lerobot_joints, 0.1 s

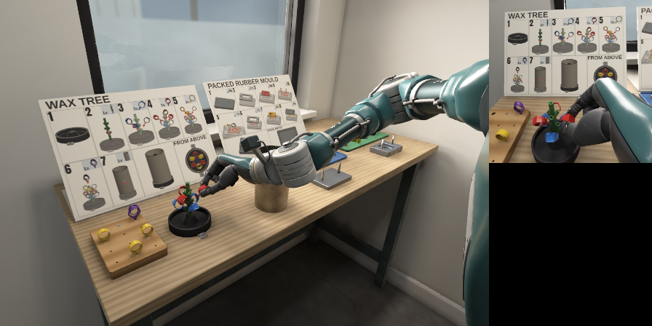R joints 71 56 -101 124 -7 -62 142, 555 -96 91, 51 49 -71, 84 -47 27, 0, tips 15 41 123, 17 52 124, 6 45 63, -10 43 56, -22 42 51. Torso joints 680. Camera 142 303 414, 55 -73 -41, -79 -61 2
{"j1.pos": 70.7, "j2.pos": 56.1, "j3.pos": -101.5, "j4.pos": 123.7, "j5.pos": -6.7, "j6.pos": -61.6, "j7.pos": 141.7, "grip.pos": 0, "thumb_x.pos": 15.3, "thumb_y.pos": 40.9, "thumb_z.pos": 123.4, "index_x.pos": 16.7, "index_y.pos": 51.7, "index_z.pos": 124.4, "middle_x.pos": 6.3, "middle_y.pos": 45.1, "middle_z.pos": 62.9, "ring_x.pos": -10.1, "ring_y.pos": 43.4, "ring_z.pos": 55.7, "little_x.pos": -21.9, "little_y.pos": 41.5, "little_z.pos": 50.8, "t1.pos": 680.0}

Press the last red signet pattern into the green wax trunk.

{"j1.pos": 70.7, "j2.pos": 56.1, "j3.pos": -101.5, "j4.pos": 123.8, "j5.pos": -6.7, "j6.pos": -61.7, "j7.pos": 141.7, "grip.pos": 0, "thumb_x.pos": 16.9, "thumb_y.pos": 52.2, "thumb_z.pos": 119.3, "index_x.pos": 18.3, "index_y.pos": 41.6, "index_z.pos": 120.3, "middle_x.pos": 6.2, "middle_y.pos": 45.0, "middle_z.pos": 62.7, "ring_x.pos": -10.2, "ring_y.pos": 43.7, "ring_z.pos": 55.5, "little_x.pos": -21.4, "little_y.pos": 41.3, "little_z.pos": 51.3, "t1.pos": 680.0}
